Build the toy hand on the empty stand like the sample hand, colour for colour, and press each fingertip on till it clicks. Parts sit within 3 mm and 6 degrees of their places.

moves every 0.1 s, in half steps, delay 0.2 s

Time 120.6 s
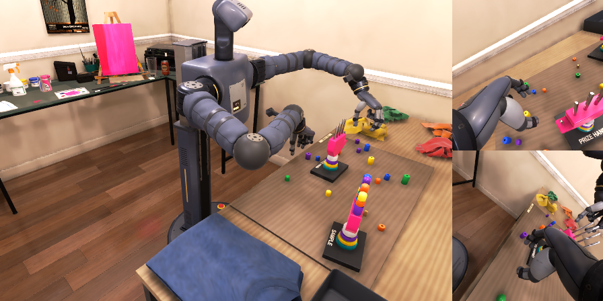C531 R572638490503600504565494575052t515513624i524580625m506580626r490540566l478539560e516589399 L645621501488598481431505572052t515487624i524420626m506420625r490459564l478461558e604576603

L552590503517504483500r500501501e516516466
L538596501515504484500e512516470
L522582500508502487500
L508562499503502492500
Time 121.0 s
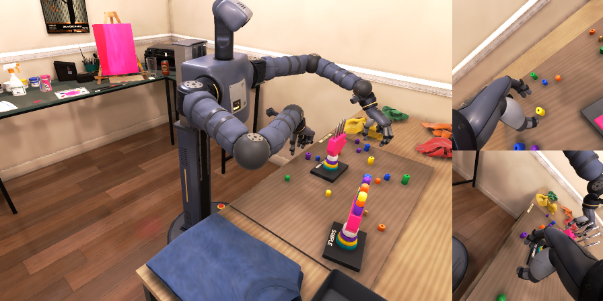C531 R572638490503600504565494575052t515513624i524580625m506580626r490540566l478539560e516588399 L658641503500600494434504575052t515487624i524420626m506420625r490460566l479461559e608580595

L502534502
L498514502
L498502498
hold
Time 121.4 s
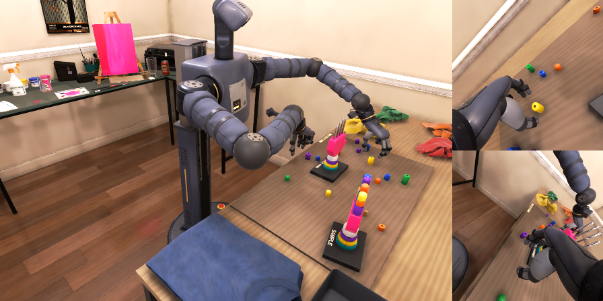C531 R572639490503600504565494575052t515513624i524580625m506580626r490540566l478539560e516589399 L659650503504600496435505575052t515487624i524420626m506420625r490460566l479461559e608583594

hold
L500500500
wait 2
L500518500502498500500t500491500i500509500m500508500
L500534500t500488500i500513500m500512500
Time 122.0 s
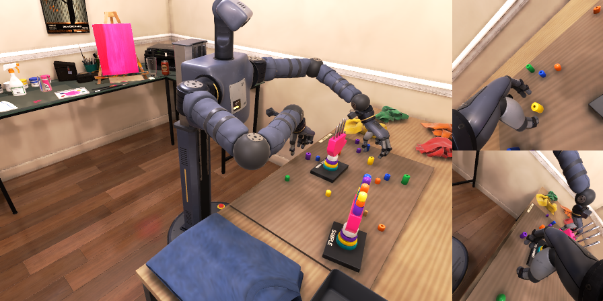C531 R572638490503600504565494575052t515513624i524580625m506580626r490540566l478539560e516589399 L659650503504600496435505575052t515487624i524420626m506420625r490460566l479461559e608583594

L500534500t500488500i500513500m500512500
L500524502t500489500i500512500m500512500
L500512502t500490500i500507500m500505500
L500502500t500496500i499505500m500505500
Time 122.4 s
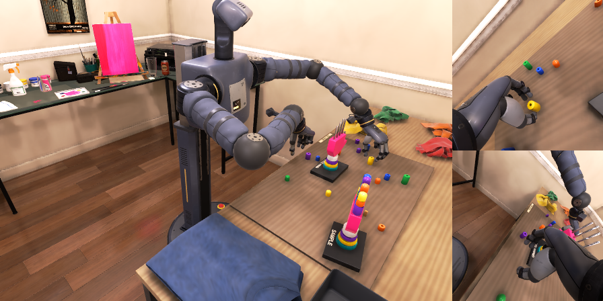C531 R572639490503600504565494575052t515513624i524580625m506580626r490540566l478539560e516589399 L659656503503600497434505575028t515475625i524433626m506432625r490460566l479461559e609586592

Lt500496500m500503500
Lt501496498i499505498m500503499
Lt502489497i499508498m500504498r500500497l500500498
L500494500t502486495i499509497m500506497
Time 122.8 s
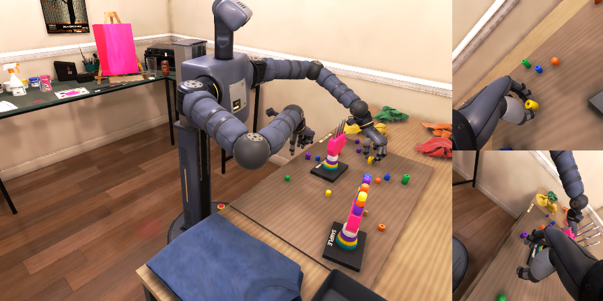C531 R572638490503600504565494575052t515513624i524580625m506580626r490540566l478539560e516589399 L659657503503600497434505575017t514470625i524438626m506438626r490460566l479461559e609586592

L498472500t502485495r500500497l501500497
L496446499t502484495i498510497m499507498r500500497
L492420499l501499498
L484404497r500500497l500500498e497460516
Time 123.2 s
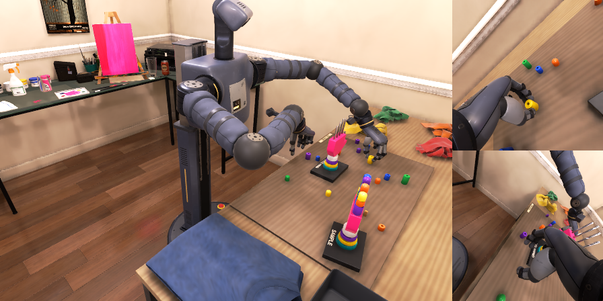C531 R572639490503600504565494575052t515513624i524580625m506580626r490540566l478539560e516589399 L659653503503600497434505575015t515469624i524439626m507439625r490460563l479461556e608584593

L476398496r500500497l500500498e493456515
L469398492e494462513
L463400491r500499497l500499498e494466509
L459400493e495464505
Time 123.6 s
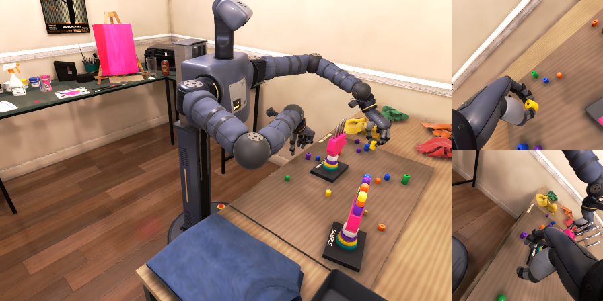C531 R572639490503600504565495575052t515513624i524580625m506580626r490540566l478539560e516589399 L655632502504600497434505575014t515469624i524440626m506439625r490460559l479460554e607575597

L454404494t501486496m500505498l500499498e495468503
L451404491e496468499
L447408490i499509497r499499499l500499499e494462499
L441412489
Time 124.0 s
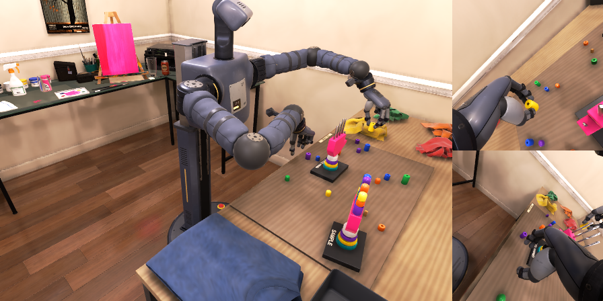C531 R572638490503600504565494575052t515513624i524580625m506580626r490540566l478539560e516588399 L645610500504600497434505575014t514469624i524440626m506439625r490459557l479459552e606568598

L431420488t502487496r500498499
L423436486i498508497
L417468485t502488497m500504498
L419500487
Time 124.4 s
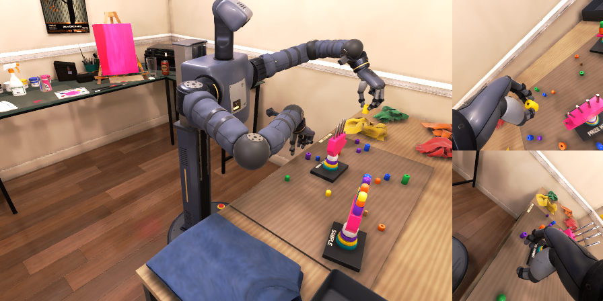C531 R572638490503600504565494575052t515513624i524580625m506580626r490540566l478539560e516589399 L631591498504600497434505575014t514469624i524440626m506439625r490458556l478458551e605560596

L443526492t503486496m500505498
L470538495t503484495i499509497
L490532498
L498518500
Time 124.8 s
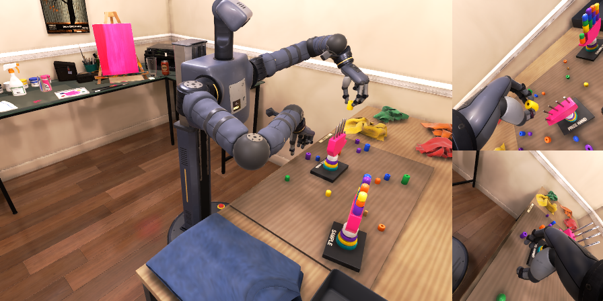C531 R572638490503600504565494575052t515513624i524580625m506580626r490540566l478539560e516589399 L616592495504600497434505575015t514469624i524440626m506440625r490457556l478458551e605560595

L500508500
L500504500
L500504500
Le498492502
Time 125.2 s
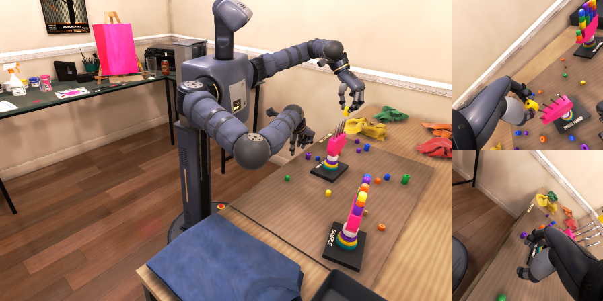C531 R572638490503600504565494575052t515513624i524580625m506580626r490540566l478539560e516589399 L616596495504600497434505575014t514469624i525440626m506439625r490457556l478458551e605561595

hold
hold
hold
hold
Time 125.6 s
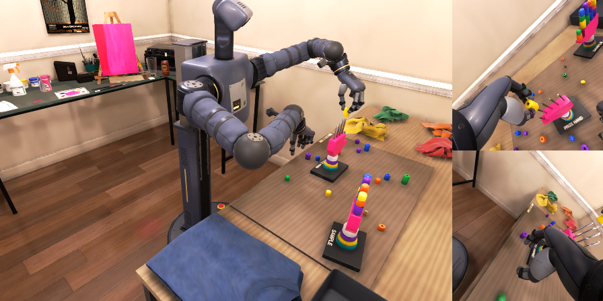C531 R572638490503600504565494575052t515513624i524580625m506580626r490540566l478539560e516589399 L616597495503600497434505575014t514469624i525440626m506439625r490457556l478458551e605560595

L503502505498500502500
L507506507495500503500
L507508507
L504508503498500502500
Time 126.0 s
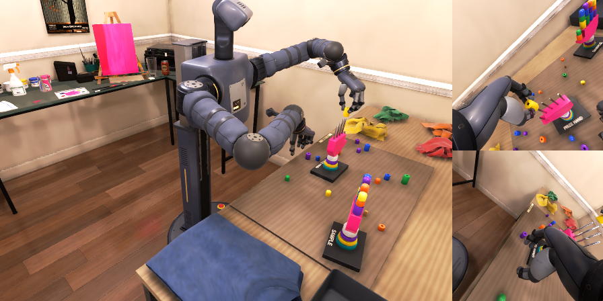C531 R572639490503600504565494575052t515513624i524580625m506580626r490540566l478539560e516589399 L617597496502600495434505575014t514469624i525440626m506439625r490457556l478458551e605561597

L502510500
L500510500
L498510500
L498512500
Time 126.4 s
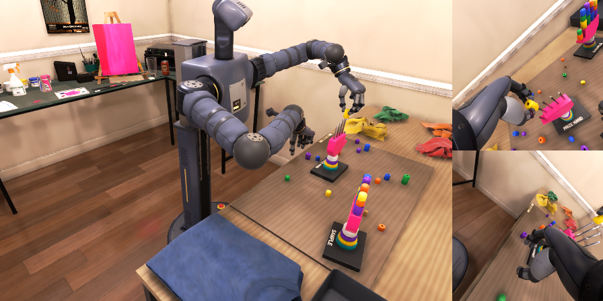C531 R572639490503600504565494575052t515513624i524580625m506580626r490540566l478539560e516589399 L617599496502600494434505575014t514469624i525440626m506439625r490457556l478458551e605563598

L500518500
L500526500
L500534500
L500538500
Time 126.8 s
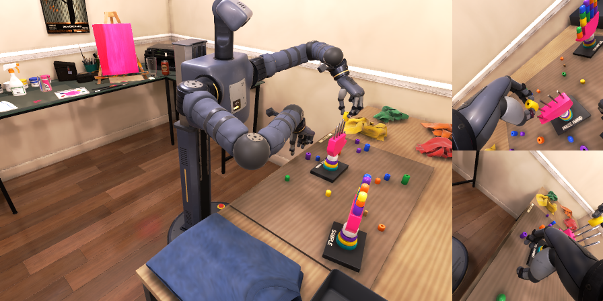C531 R572638490503600504565494575052t515513624i524580625m506580626r490540566l478539560e516589399 L617604496501600494434505575014t514469624i525440626m506439625r490457556l478458551e605564598

L498542500
L498540500
L498536500
L498528498
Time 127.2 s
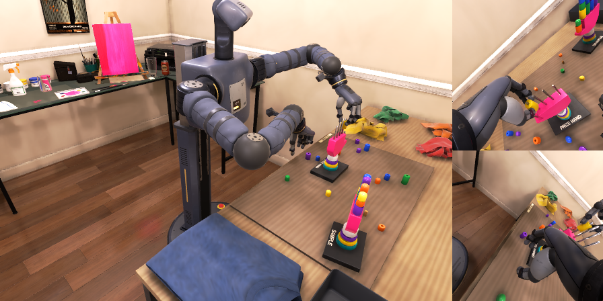C531 R572638490503600504565494575052t515513624i524580625m506580626r490540566l478539560e516589399 L617612496502600494434505575014t514469624i525440626m506439625r490457556l478458551e605568599

L498514500
L498504500
hold
Lt503485496i497510497
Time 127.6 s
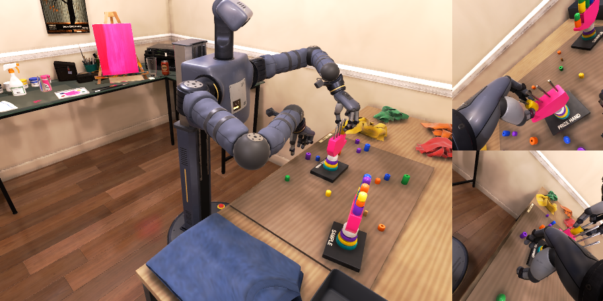C531 R572638490503600504565494575052t515513624i524580625m506580626r490540566l478539560e516589399 L617616496502600494434505575014t514469624i525440626m506439625r490457556l478458551e606570598

Lt503489497i498507498m500504498
L500498500t501496499i499503499m500501499
Lt500501500i501500500m500499500
L500496500t499502500i501498500m500498500
L500494500t500503500i500497500m500497500
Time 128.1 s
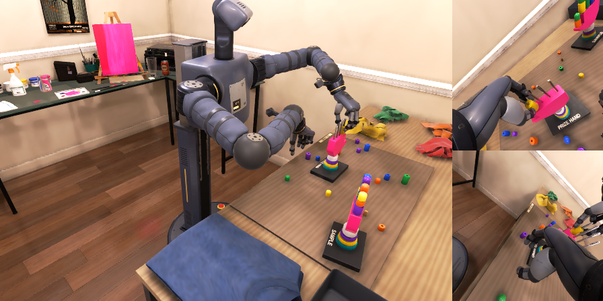C531 R572638490503600504565494575052t515513624i524580625m506580626r490540566l478539560e516589399 L617616496502600494434505575016t515470624i524439626m506439625r490457556l478458551e606570598

L500476500t500504500i500496500m500495500
L504456499t500511500i499487499m500488500r500500503l501502502e498480500
L523444498500498500500t501514500i499483499m500484500r500501504l500502506e497472495
L545442496r500502507l500501504
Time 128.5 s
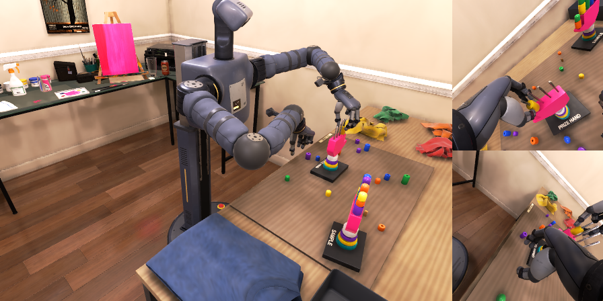C531 R572638490503600504565494575052t515513624i524580625m506580626r490540566l478539560e516588399 L617612496502600494434505575024t514474624i525436626m506435625r490457556l478458551e606567598

L570462492500496500500l500501503
L588488485i500498500r499500503l500500502
L590514474500496498500r500500502
L585532467500494498500r500500502l500500502
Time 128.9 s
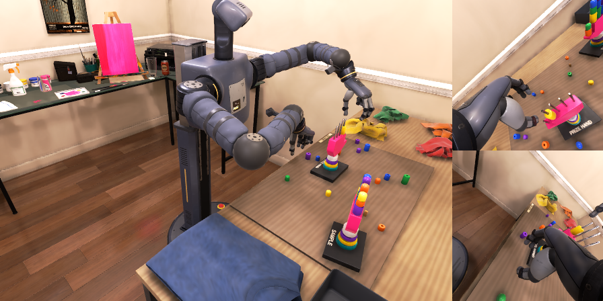C531 R572638490503600504565494575052t515513624i524580625m506580626r490540566l478539560e516589399 L629602495502600494432505573051t515486624i524420625m506420625r490459563l478461556e606565595

L580546462502494498500e517508450
L577550459500496498500l501500502
L573554456500496498500r500501501
L571558458500494498500
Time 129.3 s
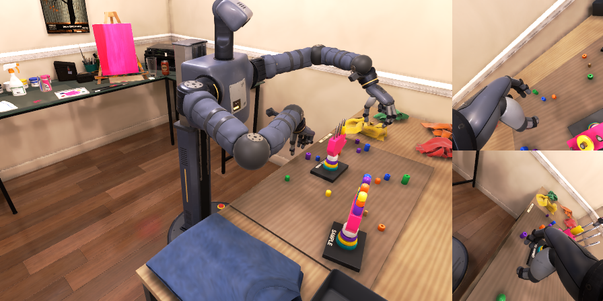C531 R572639490503600504565494575052t515513624i524580625m506580626r490540566l478539560e516589399 L648610487502600496430504571052t515487624i524420625m506420625r490459565l478461558e611567584

L569560458500494498500
L565564457500496498500
L561568456500496498500e505530428
L558572460498494498500
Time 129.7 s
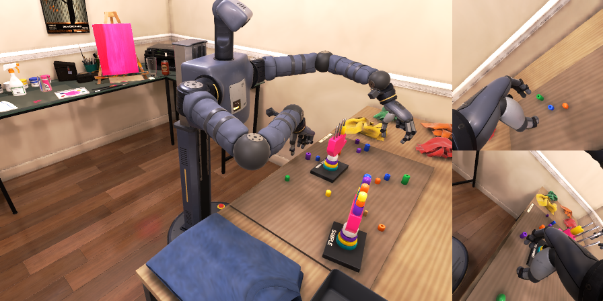C531 R572638490503600504565495575052t515513624i524580625m506580626r490540566l478539560e516589399 L664623478502600496427504568052t515487624i524420625m506420625r490460566l479461559e614574569

L551576467499496496500
L540580473501496496500
L526568482
L510552492
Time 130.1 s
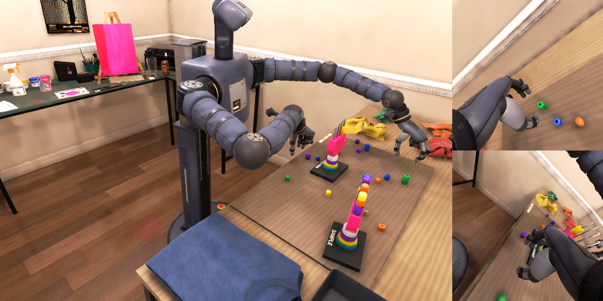C531 R572639490503600504565494575052t515513624i524580625m506580626r490540566l478539560e516589399 L676639470503600497425505566052t515487624i524420625m506420625r490460566l479461559e613583554

L502530498
L500514502
L500504500
hold
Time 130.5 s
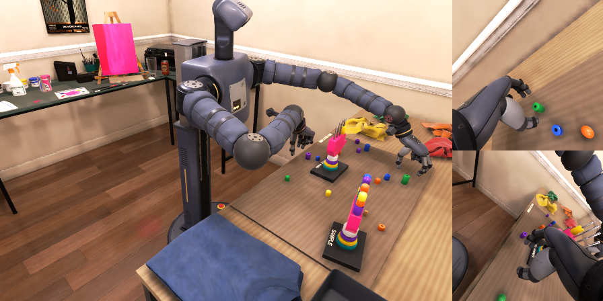C531 R572638490503600504565494575052t515513624i524580625m506580626r490540566l478539560e516589399 L678648469504600497425505566052t515487624i524420625m506420625r490460566l479461559e612588551

hold
hold
L498516498t500491500i500509500m500508500
L497534495t500488500i500512500m500511500
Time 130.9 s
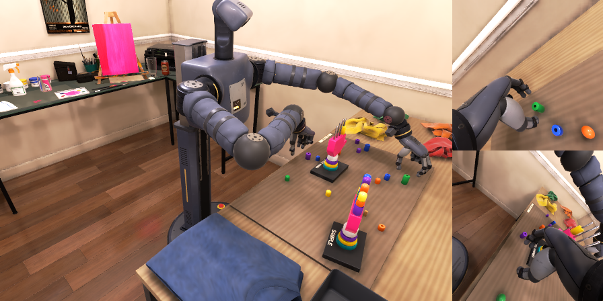C531 R572638490503600504565494575052t515513624i524580625m506580626r490540566l478539560e516589399 L678649468504600497425505566052t515487624i524420625m506420625r490460566l479461559e612588550

L498534498t500488500i500512500m500511500
L500524500t500490500i500511500m500511500
L500512500t500490500i500507500m500510500
Lt500497500m500504500
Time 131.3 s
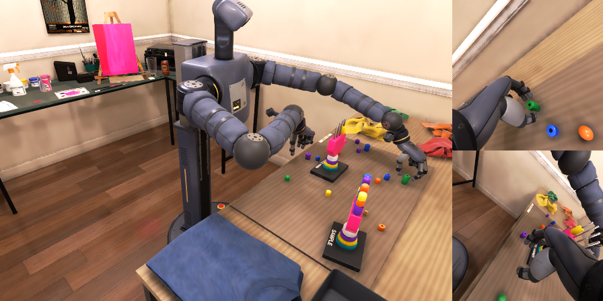C531 R572639490503600504565494575052t515513624i524580625m506580626r490540566l478539560e516589399 L678655468504600497425505566026t515474624i524433625m506432625r490460566l479461559e612591549

Lt500496500i500504500m500504500
L500498500500500502500t500498499i500501500m500501500
Lt501491498i499504499m500504499r500499498l500500498
L500494502t501486495i499506498m500506497r500500497e502490502
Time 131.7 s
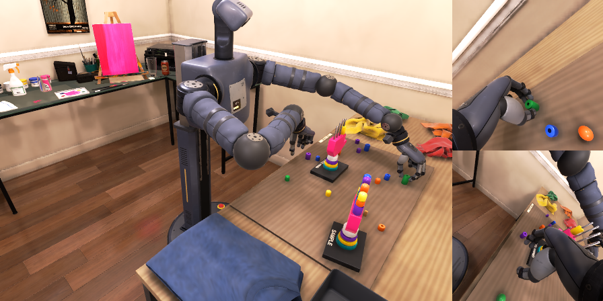C531 R572638490503600504565494575052t515513624i524580625m506580626r490540566l478539560e516589399 L678656468504600497425505566017t515470625i524438625m506438625r490460566l479461559e611592548

L496472501t501486496m500507497l501500497e504476511
L491446503500502500500t501485496i499508498m500508497r500500497
L478422508500506500500t501486496r500500497l501499498
L463406516500508500500r500500497l500500498
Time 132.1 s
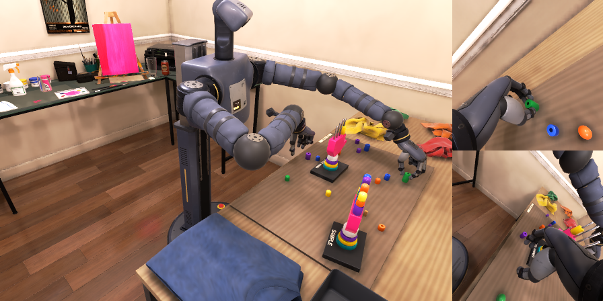C531 R572639490503600504565494575052t515513624i524580625m506580626r490540566l478539560e516589399 L677650468504600497425505566015t516468624i524439625m506438625r490460563l479461557e612587551

L451402522500512500500r500500497l500500498
L445406523500514500500e504448558
L441408522500514500500r500499497l500499498e498448558
L437412521500514502500e494452554
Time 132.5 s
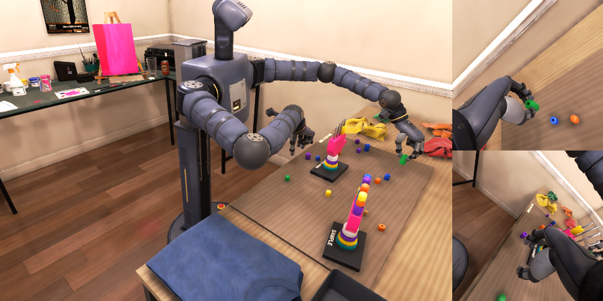C531 R572638490503600504565494575052t515513624i524580625m506580626r490540566l478539560e516588399 L667629472504600496431506572014t516468624i524439625m506438625r491460559l479460554e614576564

L433414522502514502500e494464546
L433414524502514502500r499499499l500499498e492468543
L430416526500512502500e488462545
L430418528500512500500
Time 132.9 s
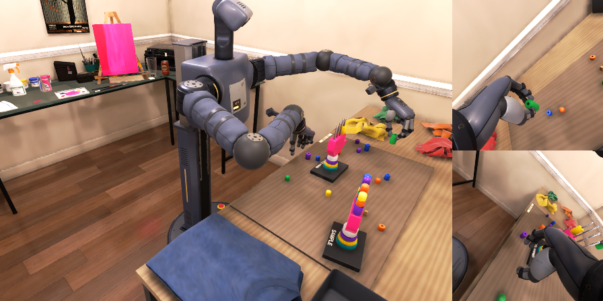C531 R572638490503600504565494575052t515513624i524580625m506580626r490540566l478539560e516588399 L653610477503600496439505579014t516468624i524439625m506438625r490459557l479459552e612568575

L426422529502514500500r500499499
L422424527502514502500
L418434528500514502500
L413448533500514502500
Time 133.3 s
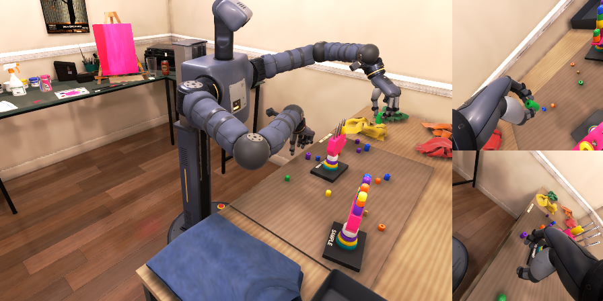C531 R572638490503600504565494575052t515513624i524580625m506580626r490540566l478539560e516589399 L637592483503600495446506584014t516468624i524439625m506438625r490458556l478458551e609561584

L408476534502512502500e485488540
L411504533502510502500e487498540
L437528523500508502500e490508531
L470540511
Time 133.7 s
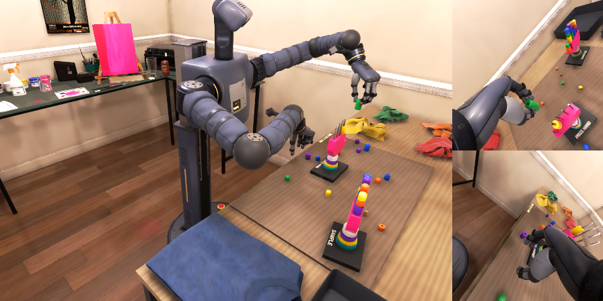C531 R572638490503600504565494575052t515513624i524580625m506580626r490540566l478539560e516589399 L617587490503600495454506589014t516468624i524439625m506438625r490458556l478458551e606559593

L489532504
L498518500
L500510500502500500500
L498506500
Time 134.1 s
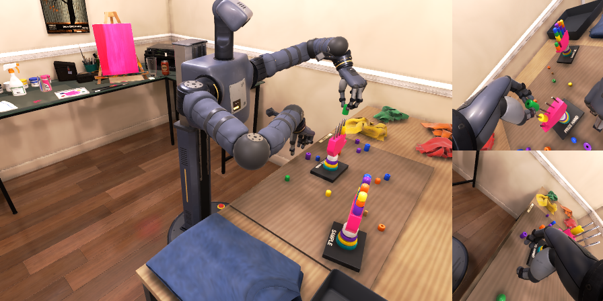C531 R572639490503600504565494575052t515513624i524580625m506580626r490540566l478539560e516589399 L613593492502600495455506589014t516468624i524439625m506438625r490458556l478458551e605561596

L498504500
hold
hold
hold
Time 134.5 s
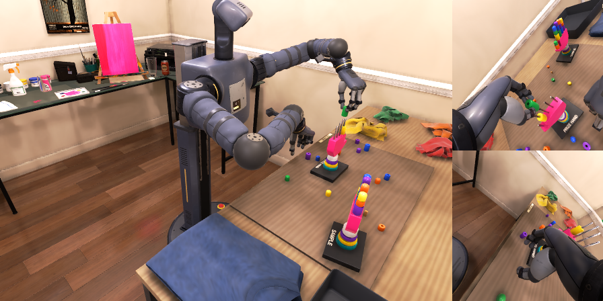C531 R572638490503600504565494575052t515513624i524580625m506580626r490540566l478539560e516589399 L613594492502600495455505589014t516468624i524439625m506438625r490458556l478458551e605561595

hold
L502506500498500502500
L504512503495500503500
L502512502495500503500
L500510502
L500510500
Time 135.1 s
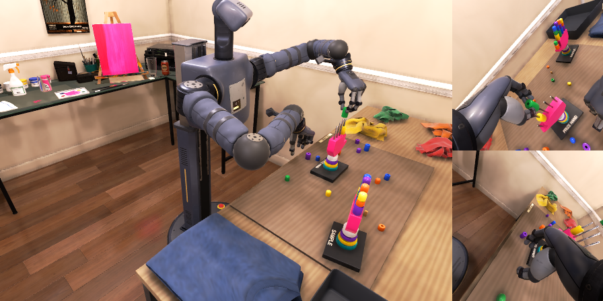C531 R572638490503600504565494575052t515513624i524580625m506580626r490540566l478539560e516589399 L613596492501600493455506589014t516468624i524439625m506438625r490458556l478458551e605563597

L498512498
L498520500
L500528500
L500536500
